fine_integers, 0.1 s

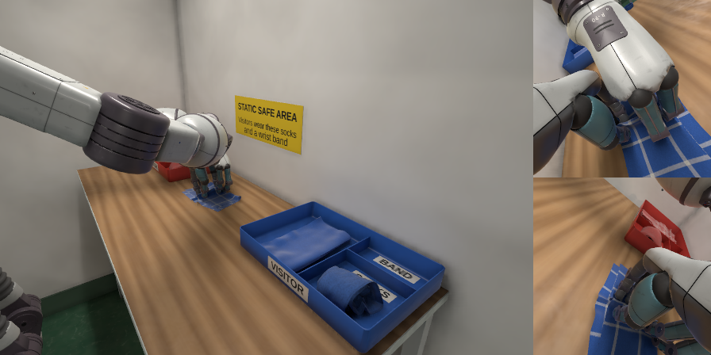R 669 -18 29, 3 1 -100, 0 100 1, 14, tips 21 41 153, 30 75 155, 6 75 154. L 742 -17 29, -4 0 -100, 0 100 0, 8, tips 22 -44 153, 30 -71 155, 6 -74 154. Base. Camera 274 -976 477, 55 75 -36, 81 -59 1
66945,-1775,2874,-16,31075,150,1377,2092,4087,15314,3024,7489,15480,571,7519,15413,74166,-1697,2915,-6,-31043,25,777,2161,-4419,15279,2953,-7090,15463,610,-7382,15391,0,0,0

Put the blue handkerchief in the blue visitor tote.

66940,-1776,2874,-20,31097,144,1425,2109,4058,15315,3032,7519,15489,573,7538,15412,74160,-1697,2915,-10,-31013,29,823,2109,-4446,15251,2954,-7114,15388,606,-7359,15379,4,8,-2
